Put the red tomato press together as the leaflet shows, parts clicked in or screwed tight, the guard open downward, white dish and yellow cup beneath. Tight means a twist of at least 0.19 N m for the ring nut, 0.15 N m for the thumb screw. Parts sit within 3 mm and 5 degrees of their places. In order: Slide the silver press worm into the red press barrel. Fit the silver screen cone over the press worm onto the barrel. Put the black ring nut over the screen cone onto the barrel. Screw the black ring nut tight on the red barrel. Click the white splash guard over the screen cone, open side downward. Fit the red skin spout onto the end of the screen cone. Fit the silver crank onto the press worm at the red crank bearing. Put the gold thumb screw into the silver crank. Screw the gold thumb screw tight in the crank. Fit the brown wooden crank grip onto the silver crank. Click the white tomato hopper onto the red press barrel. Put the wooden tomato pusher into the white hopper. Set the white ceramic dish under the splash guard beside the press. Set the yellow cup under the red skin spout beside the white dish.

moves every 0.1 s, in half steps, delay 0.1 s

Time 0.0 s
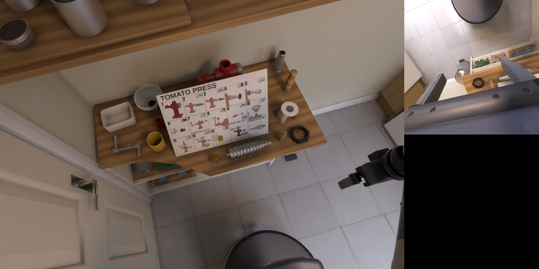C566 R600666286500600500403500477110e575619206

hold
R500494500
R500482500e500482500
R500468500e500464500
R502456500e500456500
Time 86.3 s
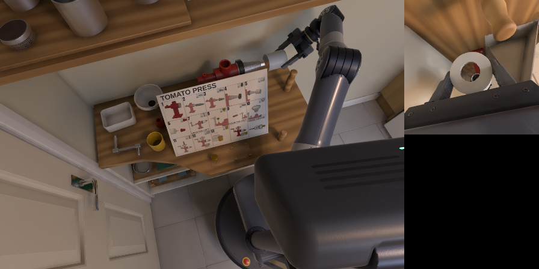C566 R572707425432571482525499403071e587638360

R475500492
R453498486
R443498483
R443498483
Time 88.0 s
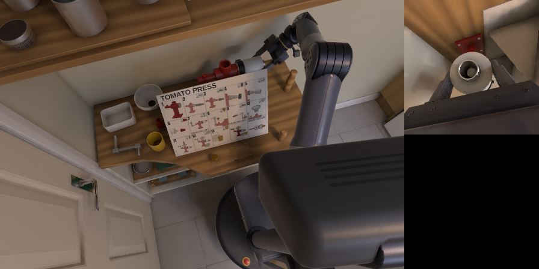C566 R547707419432571482525499403071e574628354

R506498499
R508498499
hold
hold
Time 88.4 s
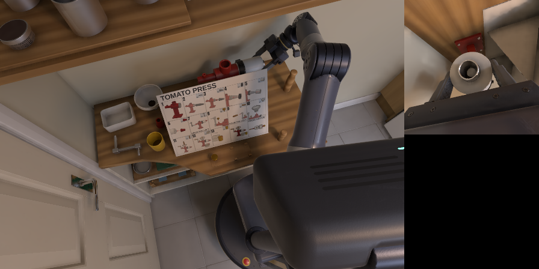C566 R547707419432571481525499403071e575628355

R500498496
R496498496500500500518
hold
hold
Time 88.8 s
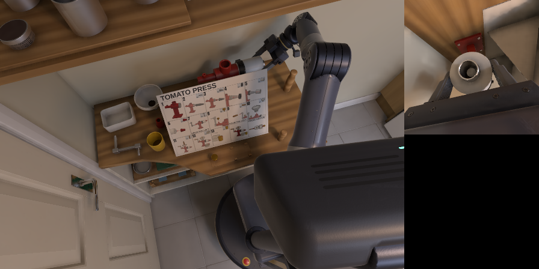C566 R547707419432571481525499403073e575628355

hold
R502496498
R514484501
R526472504
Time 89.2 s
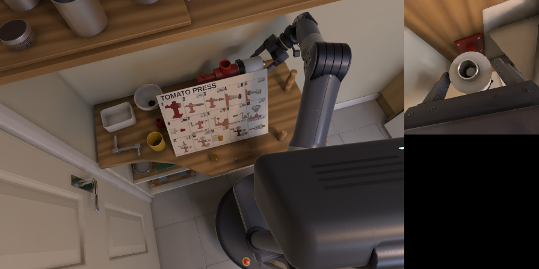C566 R547706419432571481525499403089e575628355

R532468507
R530470507
R518480502
R506492499
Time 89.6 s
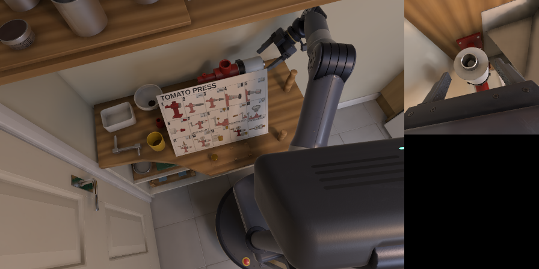C566 R553700421432571482525499403089e577628354

hold
hold
R462464495495510493473
R424432493487520487500
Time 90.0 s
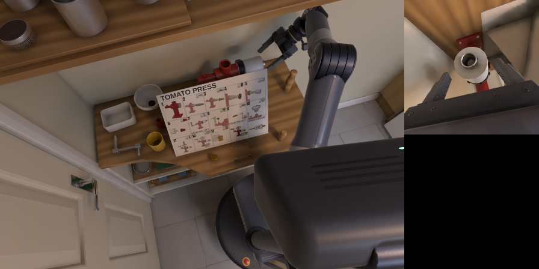C566 R553699421432571482524498403089e578628354

R402434497484528482500
R395454503480536482500
R395470505478544482500
R403484503477548484500
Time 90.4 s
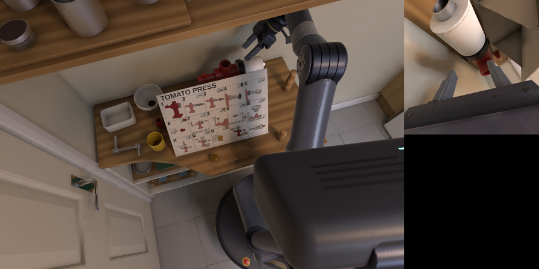C566 R534687421438577486503484401062e567620347

R409496504477548486500
R411506502477550484500
R412516500480552482500
R416524498484550480500
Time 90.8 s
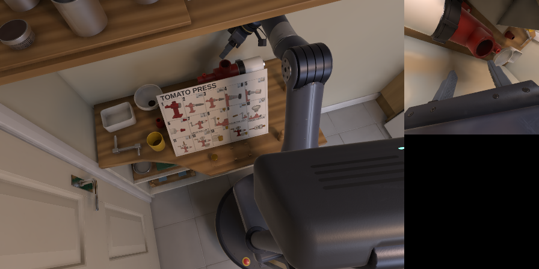C566 R510687422446584495460469414062e556618344

R416530496486546479500
R412538492488546479500
R411546488490544477500
R407548484490540477500
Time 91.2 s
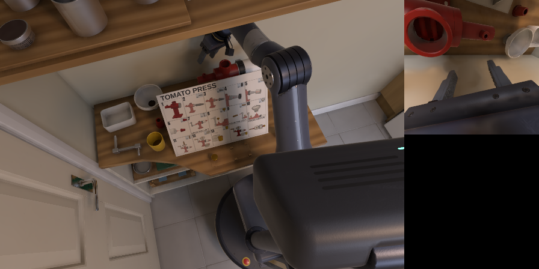C566 R493694421458591502431470434062e545619343

R407550480492538477500
R408550474496540478500
R405546467498540478500
R403544463500540480500
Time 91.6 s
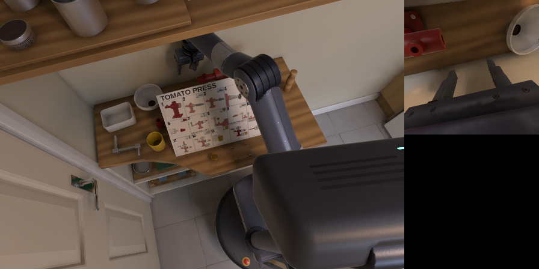C566 R469706416479598507408483464062e529626343

R406538455502542482500
R409530442503542484500
R414520426505538486500
R421510415507534491500
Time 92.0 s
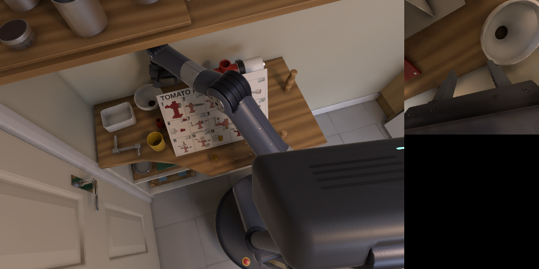C566 R448715405496599512400497494062e511637341

R430504403511532493500
R441504396513532493500
R459512396515534493500
R476524405516538495500
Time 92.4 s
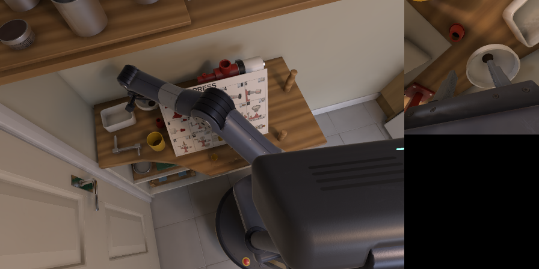C566 R433716383507598520402503519062e500639329

R499542424518546498500
R519552449518546500500
R518534474510530501500
R507508491
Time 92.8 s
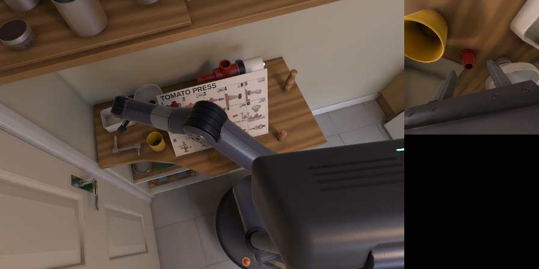C566 R434726369517594529413500549062e495638319

hold
R502498500500500500500
R504502502
R511524507
R519544516
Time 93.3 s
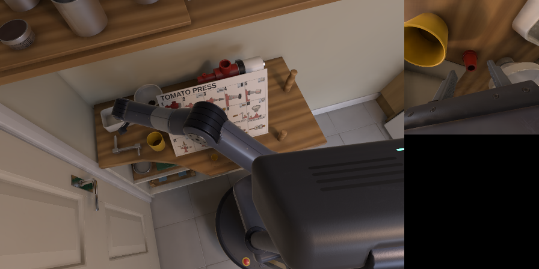C566 R434726369517594529414500551062e495639318

R518552518
R515550515
R511540513
R509530509
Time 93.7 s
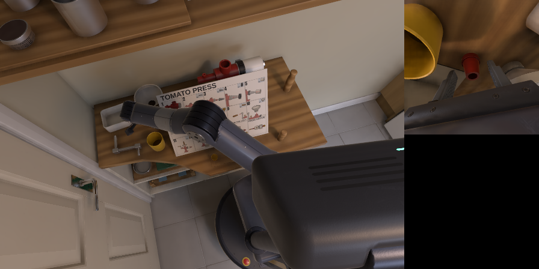C566 R437737372517594529414500551062e494642321

R506514505
R504504500
hold
R502498498500500500460
